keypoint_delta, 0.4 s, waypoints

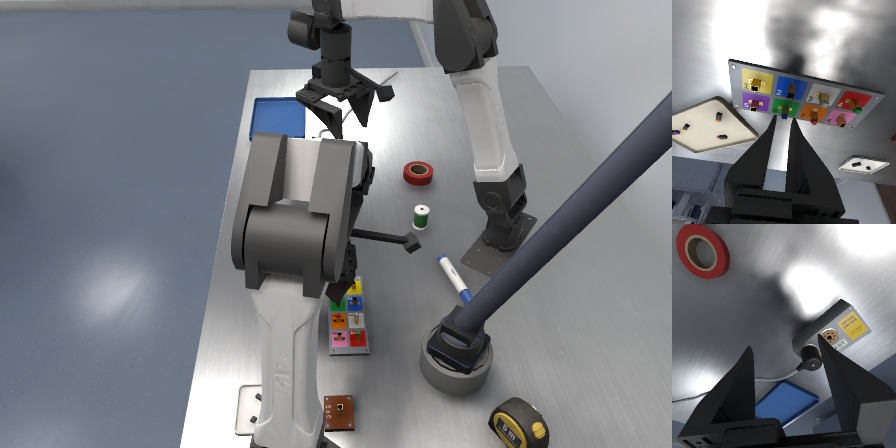R 33 572 947, -1 100 0, -64 0 -77, 75. L 3 653 587, -26 97 -1, 4 0 -100, 18. Camera 687, 0 66 76, 100 0 0

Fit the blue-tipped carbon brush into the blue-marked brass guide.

L500502500500500512501500488
